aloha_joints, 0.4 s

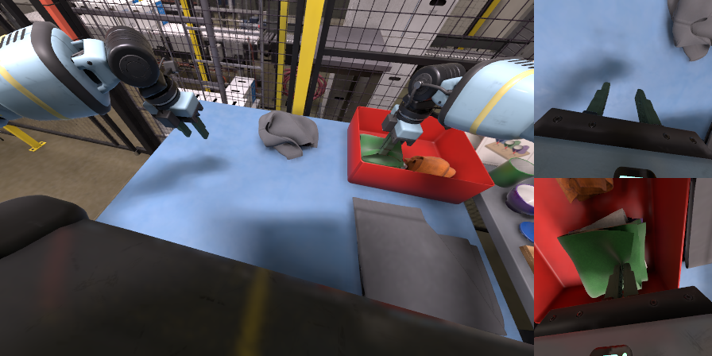R joints 123 23 -111 54 -74 78 -62, 660 -239 98, 0 0 -100, -100 -1 0, 4. L joints 120 64 -88 113 86 -81 50, 511 306 172, 25 -9 -96, 0 -100 10, 45. Torso joints 407. Base. Head 14 54. Camera 184 18 502, 56 14 -81, 25 -97 0
[2.094, 1.114, -1.535, 1.968, 1.500, -1.407, 0.874, 0.41, 2.142, 0.406, -1.944, 0.948, -1.290, 1.360, -1.088, 0.04, 0.407, 0.000, 0.000, 0.000, 0.251, 0.951]

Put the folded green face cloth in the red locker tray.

[2.094, 1.114, -1.535, 1.968, 1.500, -1.407, 0.875, 0.41, 2.156, 0.440, -1.949, 1.024, -1.298, 1.350, -1.049, 0.01, 0.407, 0.000, 0.000, 0.000, 0.251, 0.951]
